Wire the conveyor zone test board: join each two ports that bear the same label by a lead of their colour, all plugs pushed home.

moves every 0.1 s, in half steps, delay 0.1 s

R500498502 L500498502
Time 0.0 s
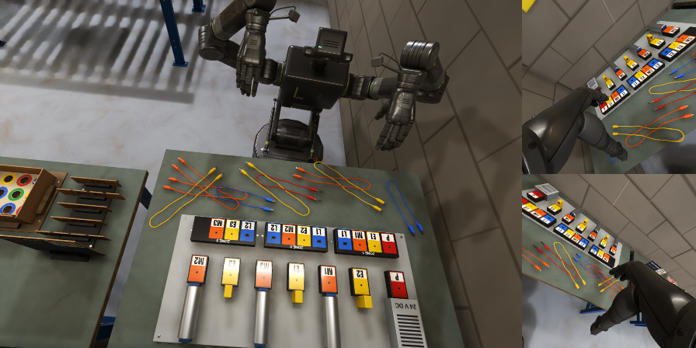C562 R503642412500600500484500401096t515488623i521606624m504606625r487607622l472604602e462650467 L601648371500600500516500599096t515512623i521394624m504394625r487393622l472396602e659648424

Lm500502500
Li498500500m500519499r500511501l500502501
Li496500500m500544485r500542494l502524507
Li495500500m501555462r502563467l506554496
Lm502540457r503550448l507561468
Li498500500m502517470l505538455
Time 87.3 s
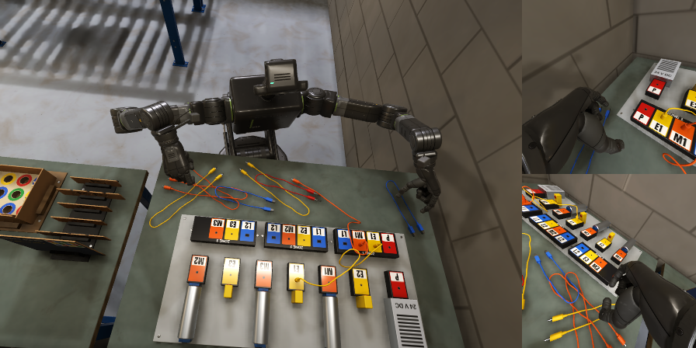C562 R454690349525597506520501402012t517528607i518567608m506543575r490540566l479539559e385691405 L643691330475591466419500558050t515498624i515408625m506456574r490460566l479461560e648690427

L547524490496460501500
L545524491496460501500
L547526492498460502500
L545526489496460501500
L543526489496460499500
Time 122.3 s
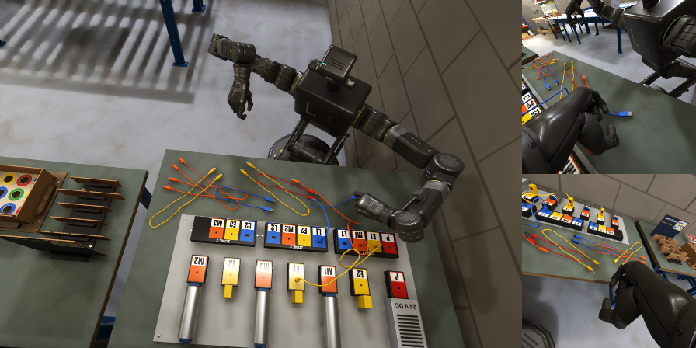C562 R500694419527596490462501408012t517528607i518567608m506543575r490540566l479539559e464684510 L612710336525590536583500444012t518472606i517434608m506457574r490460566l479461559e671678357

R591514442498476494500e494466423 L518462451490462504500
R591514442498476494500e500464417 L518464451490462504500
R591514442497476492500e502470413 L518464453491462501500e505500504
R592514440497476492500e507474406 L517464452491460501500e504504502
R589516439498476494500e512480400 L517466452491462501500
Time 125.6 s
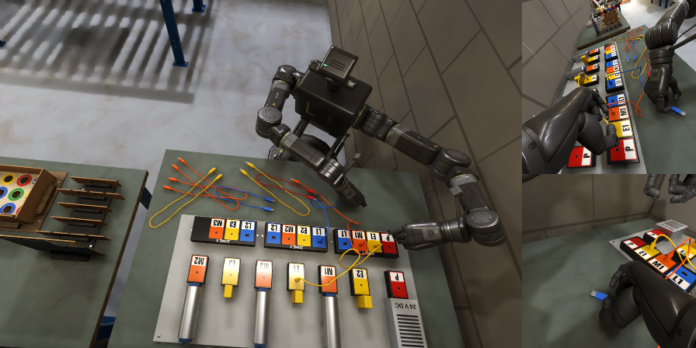C562 R609724349541586529558500419012t517528607i518567608m506543575r490540566l479539559e518689410 L622690305495597526598500521012t518472606i517434608m506457574r490460566l479461559e675674361

hold
L499498503
hold
R500500504
R503508508
R507518512
R507528512
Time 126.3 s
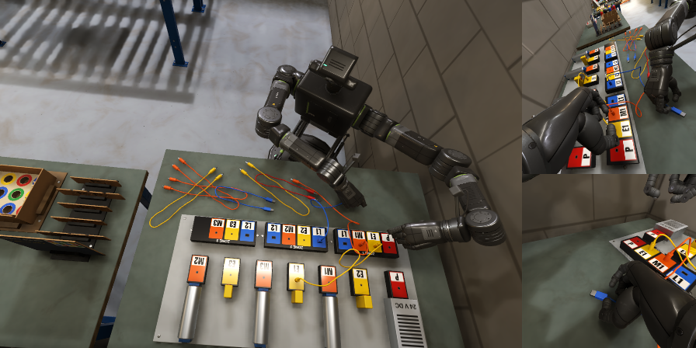C562 R609725349541586529558500419012t517528607i518567608m506543575r490540566l479539559e518689410 L622690306495597526598500521012t518472606i517434608m506457574r490460566l479461559e675674361

R506530510
R503524505
R499514503
hold
hold
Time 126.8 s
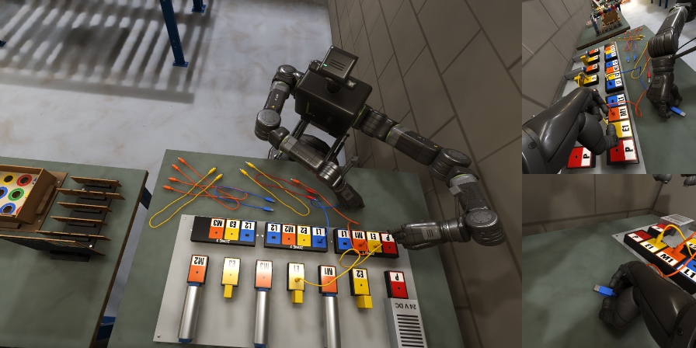C562 R610731351541586529558500419012t517528607i518567608m506543575r490540566l479539559e517693409 L622690306495597526598500521012t518472606i517434608m506457574r490460566l479461559e675674361

hold
hold
Ri500499500
Rt500504500i500495500
hold
Rt500504500i501495500
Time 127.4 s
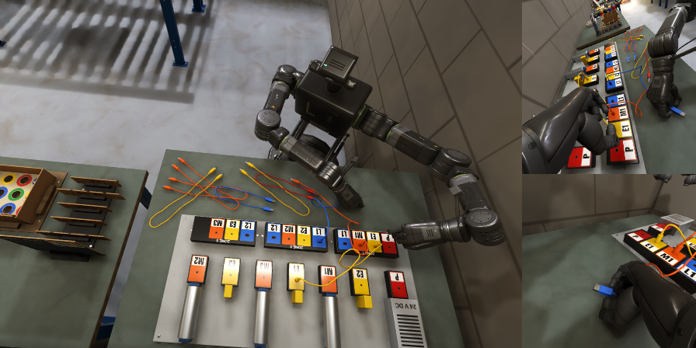C562 R610732351541586529558500419009t518530607i518564608m506543575r490540566l479539559e517693409 L622690306495597526598500521012t518472606i517434608m506457574r490460566l479461559e675674361

Ri501495500
Rt500502500i501495500
Ri500495500
Rt500503498i500495497m500500499
Rt501513493i502486492m500500497r500500497l500500498
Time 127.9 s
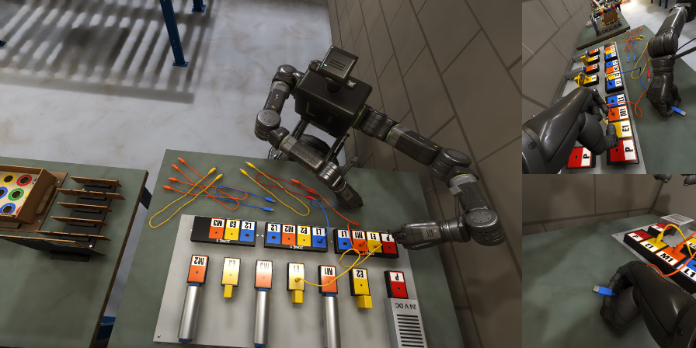C562 R610731351541586529558500419003t518533607i518558609m506543575r490540566l479539559e517693409 L622690306495597526598500521012t518472606i517434608m506457574r490460566l479461559e675674361

Rt503522486i505479485l501500497
Rt502519489i502481487m500500497r500500497
R498478501t501515492i499485491m500500497r500500497l501501497
R498446497t501512494i501488493m500500497r500500497
R496428490t502512494i501487492m500500497r500500497l500501498
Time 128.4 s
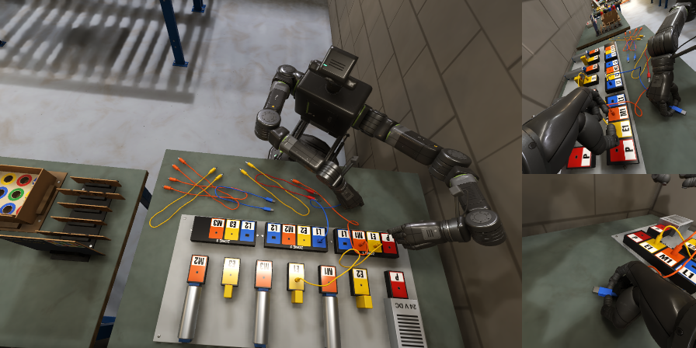C562 R610729350541586530558500419002t517534606i520558609m507543570r490540562l479540555e517692409 L621690306495597526598500521012t518472606i517434608m506457574r490460566l479461559e675674361

R493436485m500500497r500500497l500500498e521472499
R491456486
R496478493m500500497r500501497l500501498
hold
hold
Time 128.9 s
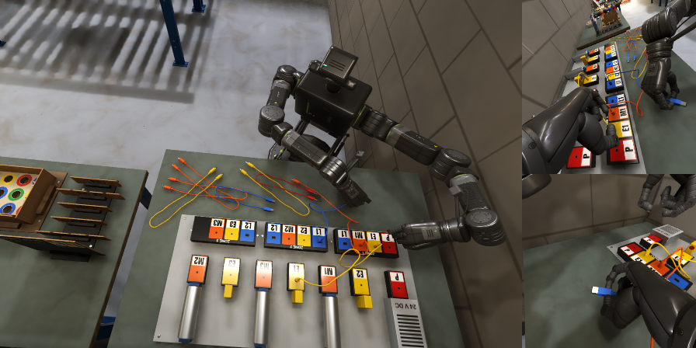C562 R609718347541586530558500419002t517534607i524557609m507543565r490541558l479541552e520686409 L622690306495597526598500521012t518472606i517434608m506457574r490460566l479461559e675674361

Rm500501498r500501499l500501499
hold
hold
Rm500501499r499501499
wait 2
B502499502
B509493512
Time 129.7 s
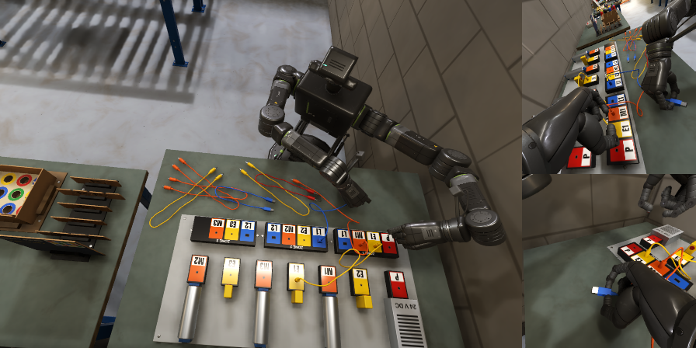C562 R609718347541586529558500419002t517534607i524557609m507545562r490542556l478542551e520686409 L622690306495597526598500521012t518472606i517434608m506457574r490460566l479461559e675674361

B521484527
R494498501 B533475543
B541470552
B545467556
B542469553
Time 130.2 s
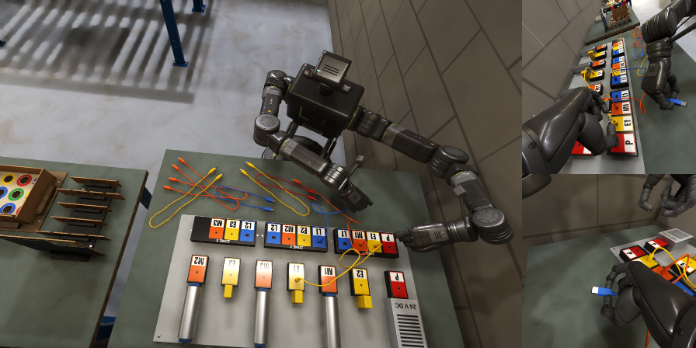C562 R609718343538586534567500426002t517534607i524557609m507545562r490542556l478542551e514687395 L626690303492597525595500532012t518472606i517434608m506457574r490460566l479461559e673674364

B534475545
B524483532
B511492515
hold
hold
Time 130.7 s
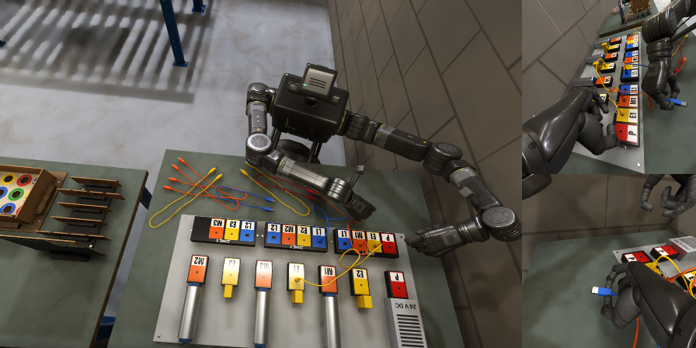C562 R610718337532586539577500436002t517534607i524557609m507545562r490542556l478542551e509686375 L633690300488597523589500545012t518472606i517434608m506457574r490460566l479461559e671674368

hold
hold
hold
hold
hold
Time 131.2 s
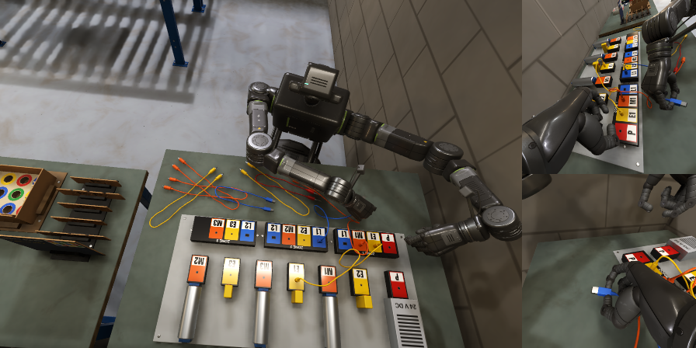C562 R610718338533586539577500436002t517534607i524557609m507545562r490542556l478542551e509686376 L633690301489597524590500545012t518472606i517434608m506457574r490460566l479461559e671674368

hold
hold
hold
hold
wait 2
R498486501493496504500
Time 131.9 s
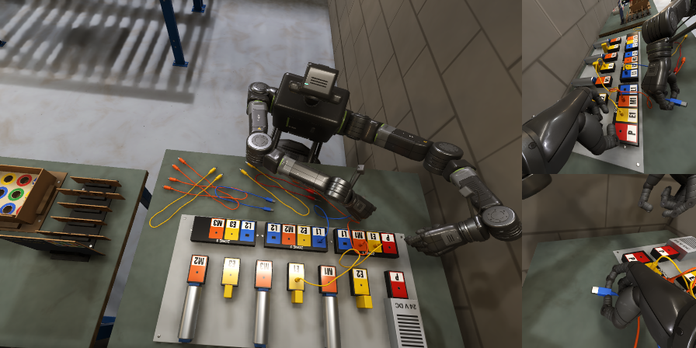C562 R610718338532586539577500436002t517534607i524557609m507545562r490542556l478542551e509686376 L633690301488597523590500545012t518472606i517434608m506457574r490460566l479461559e671674368

R495474497485492511500
R494464496478490516500
R494458494473488519500
R494456494471488520500
R496464493476490516500
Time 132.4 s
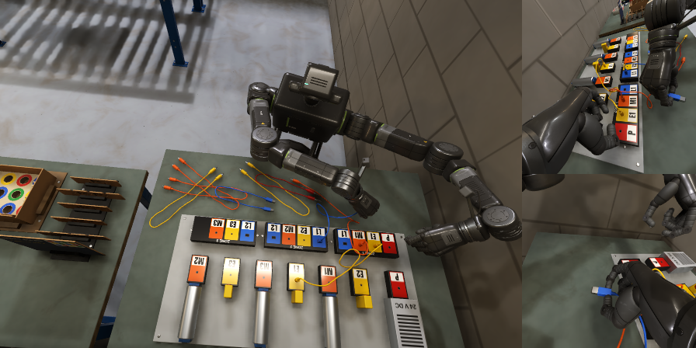C562 R609711336519595526582499442002t517534607i524557609m507545562r490542556l478542551e513680377 L633690301488597523590500545012t518472606i517434608m506457574r490460566l479461559e671674368

R497478497
R496492501496498501500
hold
R499498503t502513493
hold
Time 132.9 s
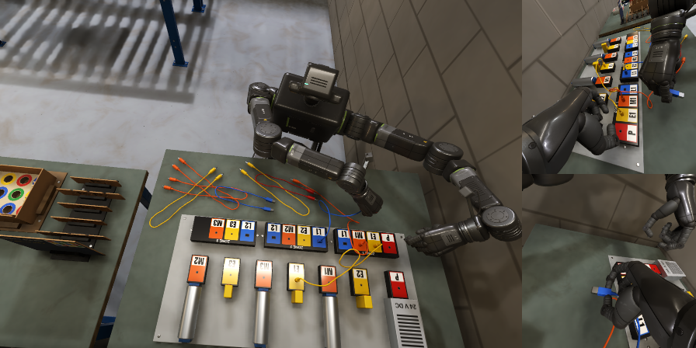C562 R608708334513597518584499445002t517534607i524557609m507545562r490542556l478542551e515675379 L633690301489597523590500545012t518472606i517434608m506457574r490460566l479461559e670674368

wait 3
R499498504
hold
hold
R497498503
hold
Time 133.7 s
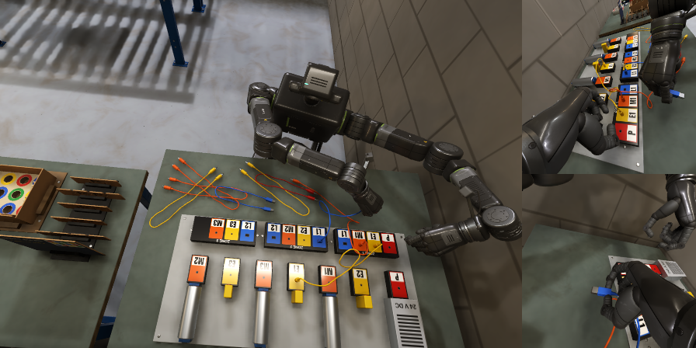C562 R608708335513597518584499445002t517534607i524557609m507545562r490542556l478542551e515675379 L633690301488597523590500545012t518472606i517434608m506457574r490460566l479461559e671674368

hold
hold
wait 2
R490488495488494508500
R479480488473488515500e504490505
R474476483466486517500e504480505
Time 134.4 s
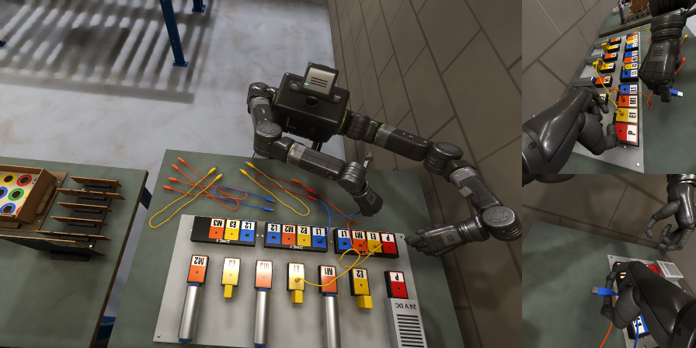C562 R607707333510599513585499447002t517534607i524557609m507545562r490542556l478542551e515675379 L633690301488597523590500545012t518472606i517434608m506457574r490460566l479461559e671674368

R474478483466486517500e499476509
R475476481468486517500e496472514
R475480481467486515500
R476480476464488513500
R478480476464488513500
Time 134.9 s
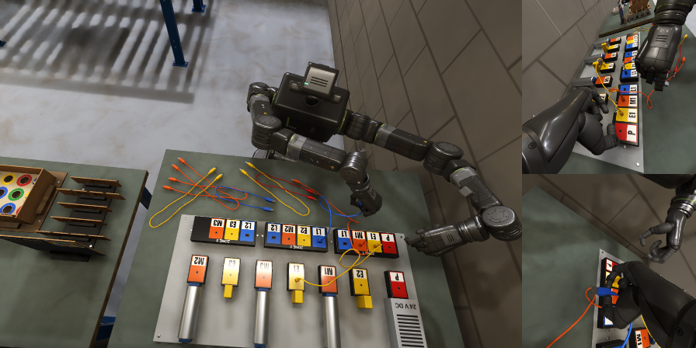C562 R600702327496599484591497459002t517534607i524557609m507545562r490542556l478542551e513668382 L633690301488597523590500545012t518472606i517434608m506457574r490460566l479461559e671674368

R479482475466488513500
R481484474466486513500
R483486472464486512500
R482488470463486510500
R484490469464488507500
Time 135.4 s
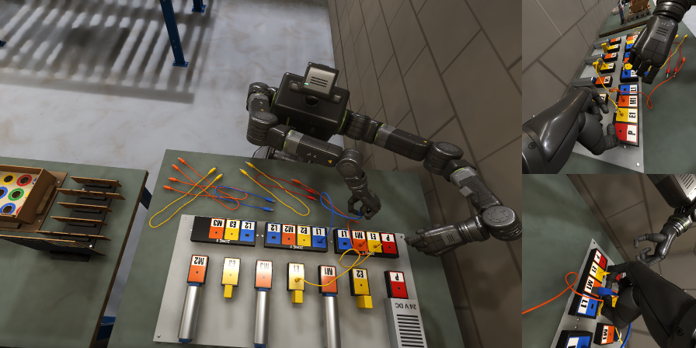C562 R595698318489587453596497471002t517534607i524557609m507545562r490542556l478542551e509665383 L633690301488597523590500545012t518472606i517434608m506457574r490460566l479461559e671674368

R488492468464488507500
R490494468463488508500
R490494468462486506500
R490496468463486503500t503513493
R489500466463488503500e482526489
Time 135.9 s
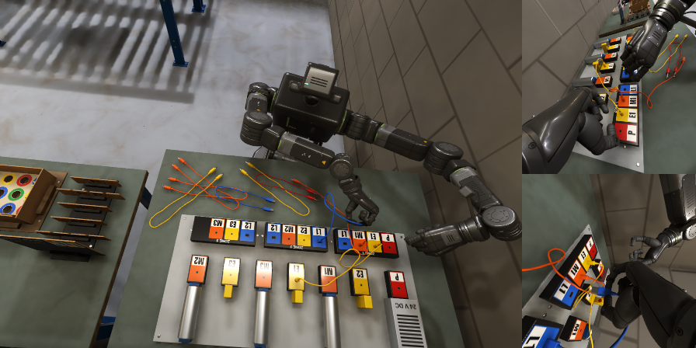C562 R592696308491567426599495484002t517534607i524557609m507545562r490542556l478542551e504665383 L633690301488597523590500545012t518472606i517434608m506457574r490460566l479461559e671674368

R492508469463488503500e482542483 Le497500499
R491514471465488503500
R493524477475492502500
R495528485485496500500
R498524494492498501500t501513493
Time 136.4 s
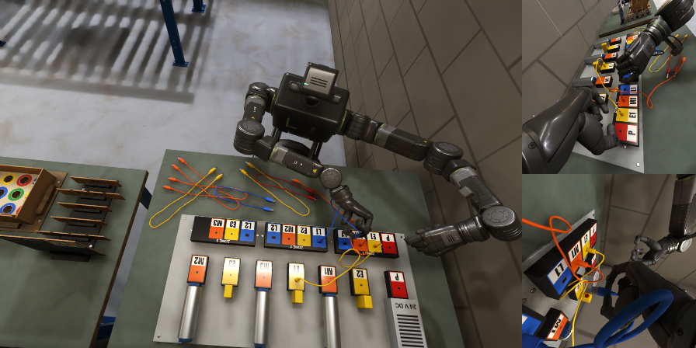C562 R591699299497545411600495494002t518534607i524557609m507545562r490542556l478542551e499674380 L633690301488597523590500545012t518472606i517434608m506457574r490460566l479461559e671674368

R498516501
R497506503
hold
hold
R499498503
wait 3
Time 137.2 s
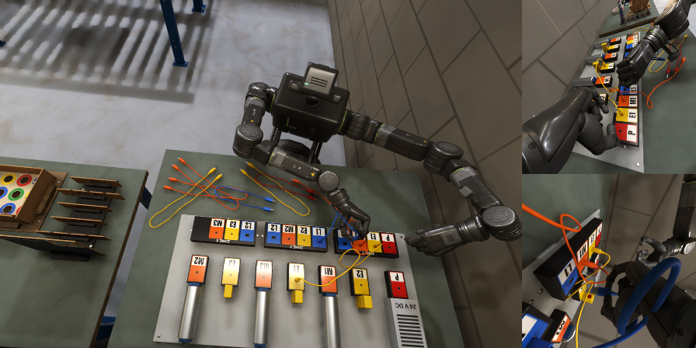C562 R591702298497542409600495495002t517534607i524557609m507545562r490542556l478542551e498678379 L633690301488597523590500545012t518472606i517434608m506457574r490460566l479461559e671674368

hold
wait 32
R501516502503500495500
R501534502503502491500
R500540500503502491500
R500528500501502491500
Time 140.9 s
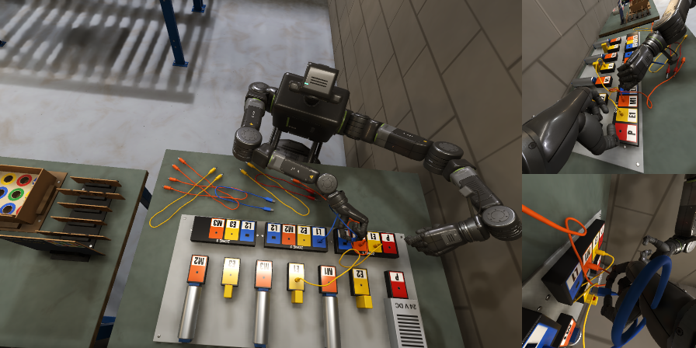C562 R591707298498544410599491494002t517534607i524557609m507545562r490542556l478542551e498682378 L633690301488597523590500545012t518472606i517434608m506457574r490460566l479461559e671674368

R501518504
R501510504501500497500
hold
R499500503
hold
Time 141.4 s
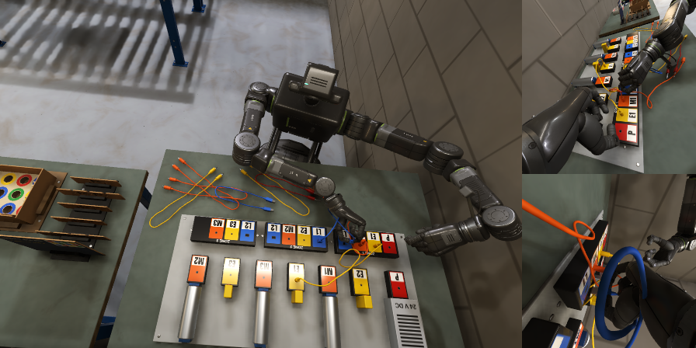C562 R591711298499545411599488493002t517534607i524557609m507545562r490542556l478542551e497688376 L633690301488597523590500545012t518472606i517434608m506457574r490460566l479461559e671674368

hold
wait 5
R499498503499504498500
R499498503501506496500
R499502504501504496500
R497504503501504496500
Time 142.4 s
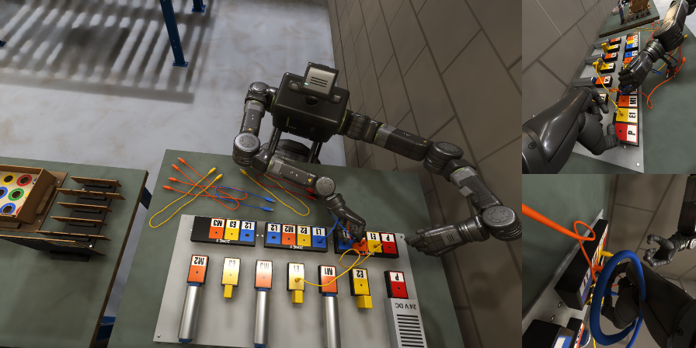C562 R591711298498545411599487491002t517534607i524557609m507545562r490542556l478542551e497689376 L633690301488597523590500545012t518472606i517434608m506457574r490460566l479461559e671674368

R497506503
R499508503
R499510503
R499508503
hold
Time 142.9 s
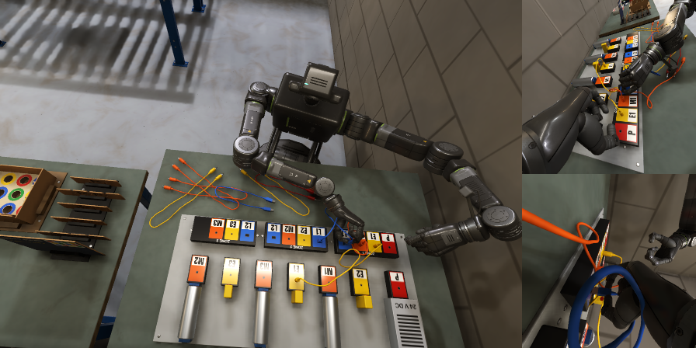C562 R591714298497546411598485489002t517534607i524557609m507545562r490542556l478542551e497692376 L633690301488597523590500545012t518472606i517434608m506457574r490460566l479461559e671674368

Rt503514493i498486492r500501500
Rt503516491i498484490
R501500502t504519489i501481487
Rt504521487i504479484
Rt504523485i505477482
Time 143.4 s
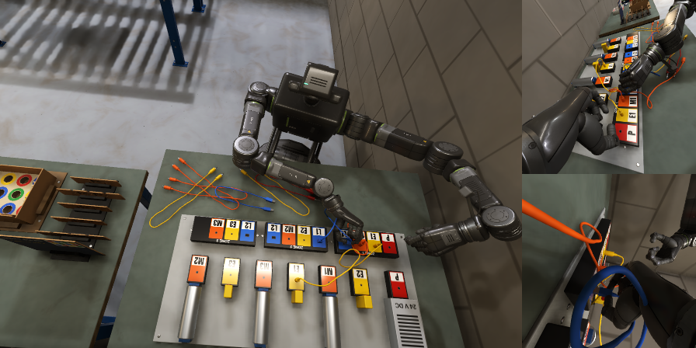C562 R590714298497546411598485489003t516534607i518557609m507545562r490543556l478542551e497692376 L633690301489597523590500545012t518472606i517434608m506457574r490460566l479461559e670674368

Rt505525483i506475480
hold
R501498504
R499500509
R497506511
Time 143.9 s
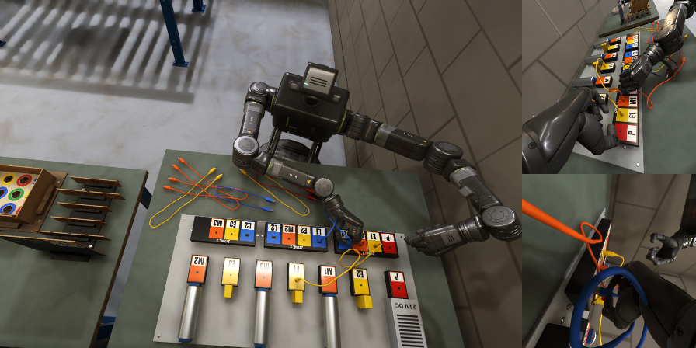C562 R590714298497546411598485489003t515534607i518557610m507545562r490543556l478542551e497692376 L633690301488597523590500545012t518472606i517434608m506457574r490460566l479461559e670674368

R499514509
R499518504
R499518503
hold
Rt507524484i506475478
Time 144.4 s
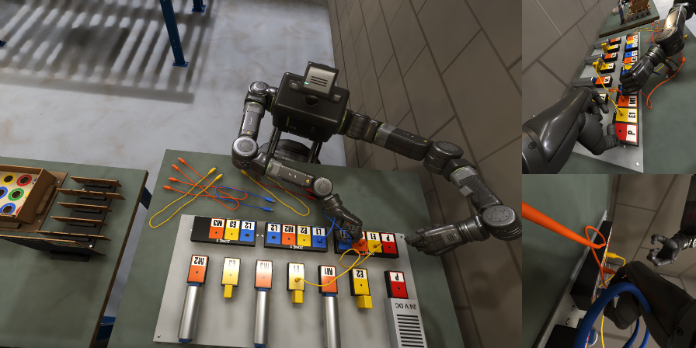C562 R590716299497545411598485489002t513535606i518558610m507545562r490543556l478542551e496695376 L633690301488597523589500545012t518472606i517434608m506457574r490460566l479461559e671674368

hold
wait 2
R499502503t505517491i504482487
R499498503t501504498i501495497
Rt500499500i500501500
Rt500498500
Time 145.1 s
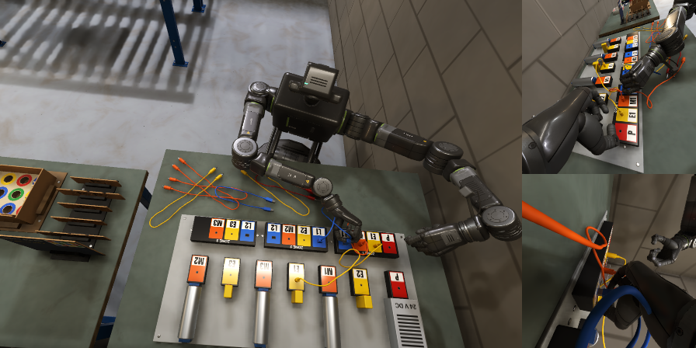C562 R590716299497546411598485489002t513535606i518558610m507545562r490543556l478542551e496695376 L633690301488597523590500545012t518472606i517434608m506457574r490460566l479461559e670674368

Rt501497500i500502500
R499494503t501497500i500503500
R500476500t500496500i499504500
R499460496e508464504
R499466498i500501500
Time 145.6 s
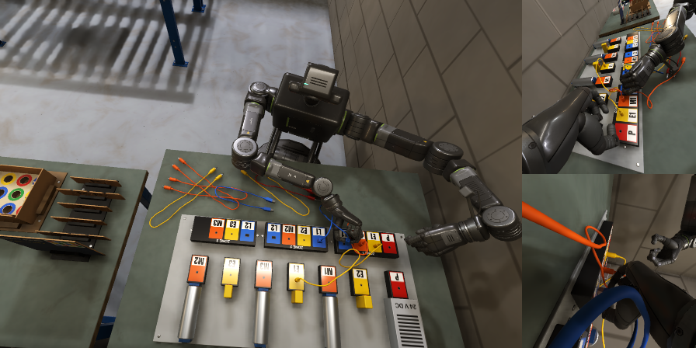C562 R590715299497546411598485489009t513530606i518562610m507545562r490543556l478542551e496694376 L633690301488597523590500545012t518472606i517434608m506457574r490460566l479461559e671674368

R498484501
hold
hold
hold
hold
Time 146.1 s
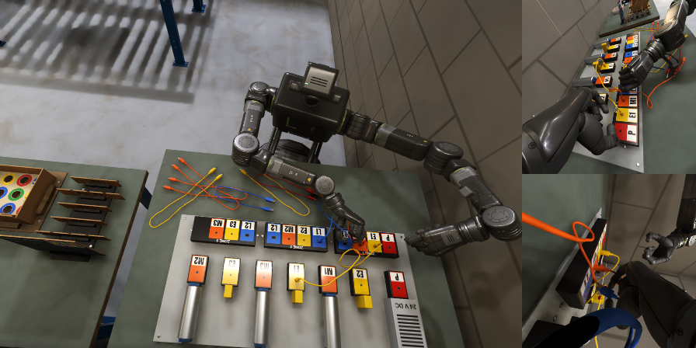C562 R590711298497546411598485489011t513529606i518563610m507545562r490543556l478542551e496689376 L633690301488597523590500545012t518472606i517434608m506457574r490460566l479461559e671674368

hold
hold
hold
hold
hold
hold
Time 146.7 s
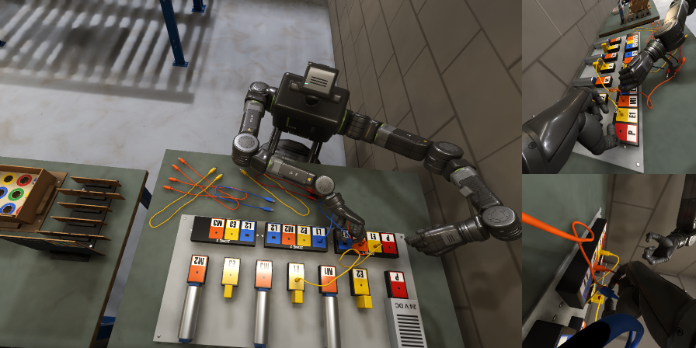C562 R590711298497546411598485489011t513529606i518563610m507545562r490543556l478542551e496689376 L633690301488597523590500545012t518472606i517434608m506457574r490460566l479461559e671674368

R498498501
R500500500
hold
hold
hold
Rt504502500i500494498m500498512r500497510l501497509
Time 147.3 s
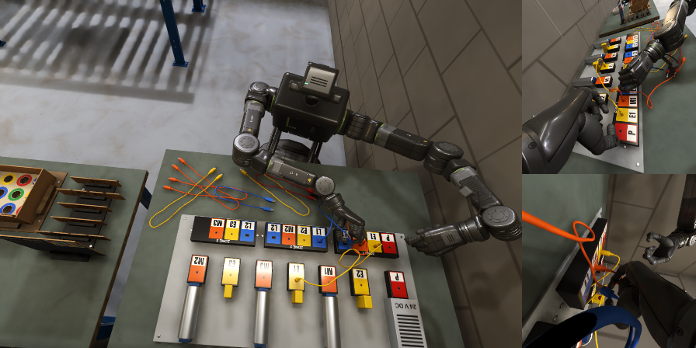C562 R590712298497546411598485489011t513529606i518563610m507545562r490543556l478542551e497690376 L633690301488597523590500545012t518472606i517434608m506457574r490460566l479461559e671674368

Rt505505500i501492498
hold
Rt501500500i500499499
Rt502509495i502490494m500501499r500500499l500500499
Rt503519490i504482488m500500497r500500497l500500497
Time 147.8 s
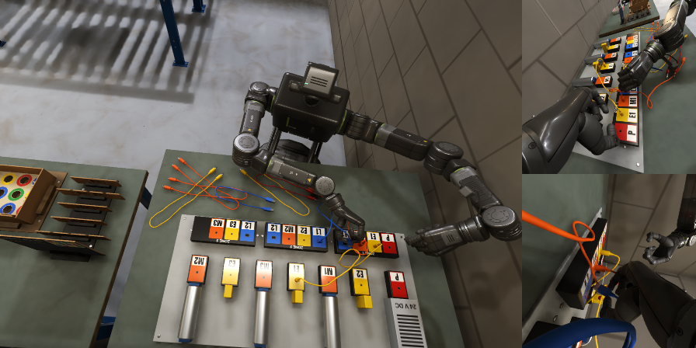C562 R590712298497546411598485489005t517530607i518558608m507543574r490540566l479539560e497690376 L633690301488597523590500545012t518472606i517434608m506457574r490460566l479461559e671674368

Rt503525485i505478483m500500497l501500497
Ri505478483m500500497r500500497l501501497
Rt503524485m500500497r500500497
Ri505477483m500500497l501500498
Rt503524484m500500497r500500497l500500498
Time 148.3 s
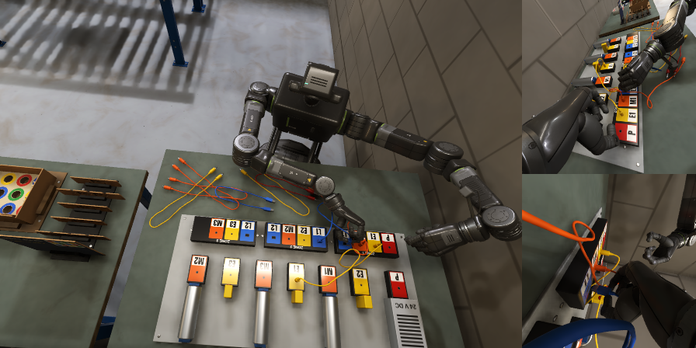C562 R590712298497546411598485489002t518534606i518557608m506545572r490540561l479540556e497690376 L633690301488597523590500545012t518472606i517434608m506457574r490460566l479461559e671674368

hold
Rt503524484i505476482m500500497r500501497l500500498
hold
Ri506475481m500500497r500501498l500501498
hold
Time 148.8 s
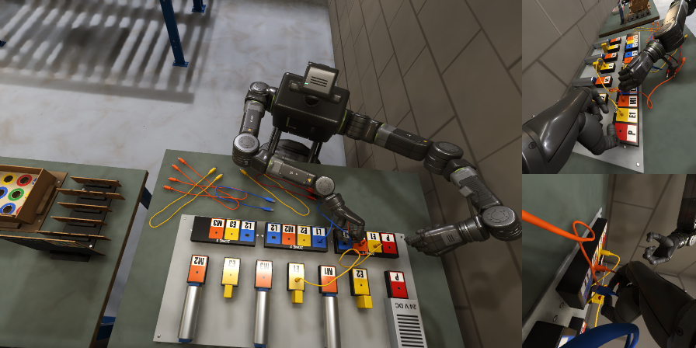C562 R590712298497546411598485489002t517534607i519557609m506545569r490541558l479540553e497690376 L633690301488597523590500545012t518472606i517434608m506457574r490460566l479461559e671674368

Rt504525483m500500497r500501499
hold
Rm500500497r500501499l500501499
hold
hold
Rm500500498r499501499
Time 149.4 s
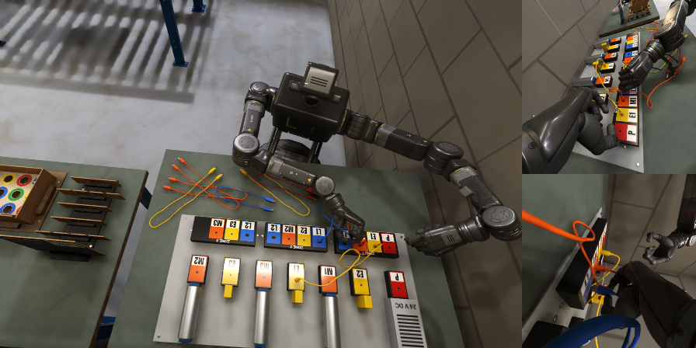C562 R590712298497546411598485489002t517534607i518557609m507546565r490542556l478542551e497690376 L633690301488597523590500545012t518472606i517434608m506457574r490460566l479461559e671674368

hold
hold
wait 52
R498498501511490507500e507476502
R497498499519482515500e513456506
R497492497524478517500e521456506
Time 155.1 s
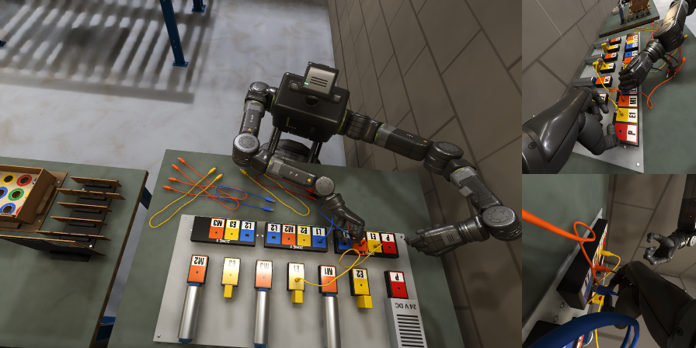C562 R590712298498548412599487491002t517534607i518557609m507546563r489543556l478542551e497688376 L633690301488597523590500545012t518472606i517434608m506457574r490460566l479461559e671674368

R498492501523478518500e525482500
R498496501519482515500
R501498504514486510500
R501498504511490507500
R499498504506494504500
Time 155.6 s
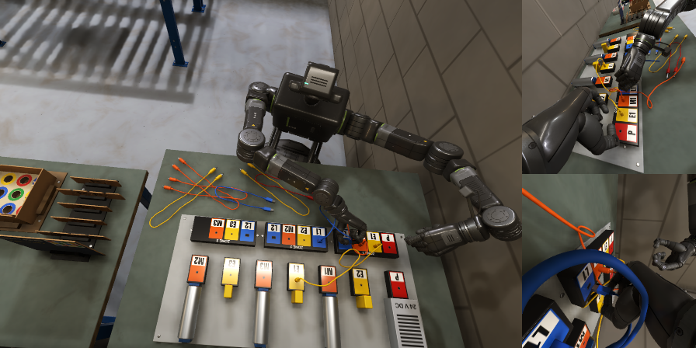C562 R590712297504563422600501506002t517534607i518557609m507546563r489543556l478542551e501683377 L633690301488597523590500545012t518472606i517434608m506457574r490460566l479461559e671674368

hold
hold
R499496503
hold
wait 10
R499498503499498498500
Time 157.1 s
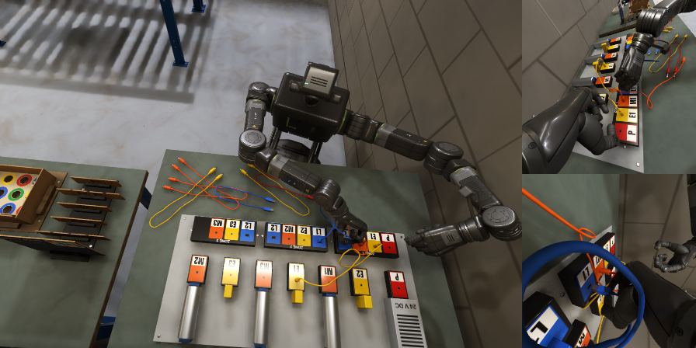C562 R591712298505565424600503509002t517534607i518557609m507546563r489543556l478542551e502684377 L633690301488597523590500545012t518472606i517434608m506457574r490460566l479461559e671674368

R497498503498496494500
R497500505496496493500
R497502505496496495500
R499506504
R499508503
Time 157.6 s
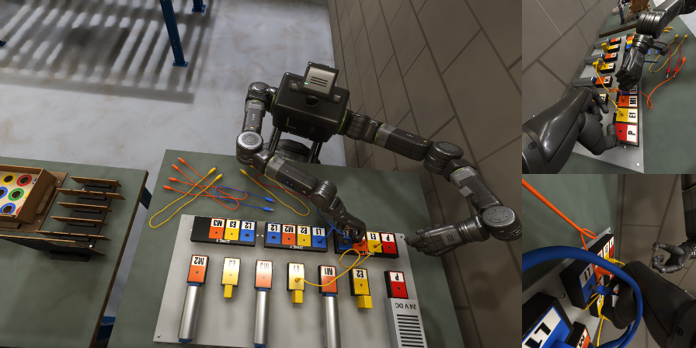C562 R591713298510563423599499512002t517534607i518557609m507546563r489543556l478542551e500686376 L633690301488597523590500545012t518472606i517434608m506457574r490460566l479461559e671674368

R499510503
R499508504
hold
hold
R499502503
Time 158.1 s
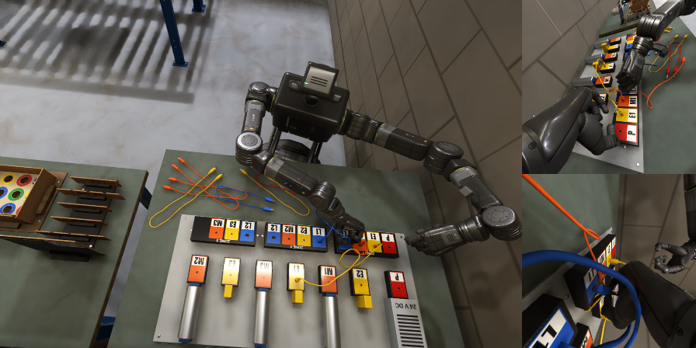C562 R591714298510563423599499512002t517534606i518557609m507546563r489543556l478542551e500687376 L633690301488597523590500545012t518472606i517434608m506457574r490460566l479461559e671674368

hold
hold
R499504503
R499506503
hold
R499506504
